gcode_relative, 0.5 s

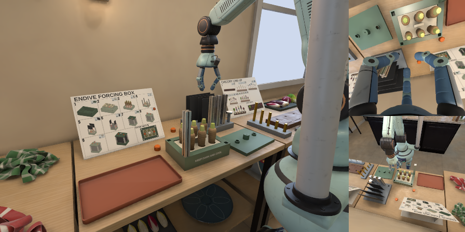R 413 36 308, -1 0 -100, 73 68 0, 40, tips 0 -28 147, 24 14 147, -24 14 147. Base. Camera -180 585 449, 80 -50 -34, -54 -84 0

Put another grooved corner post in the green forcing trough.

G91 G1 X58.2 Y-97.5 Z-16.4 A0.0 B0.0 C0.0 S39.9
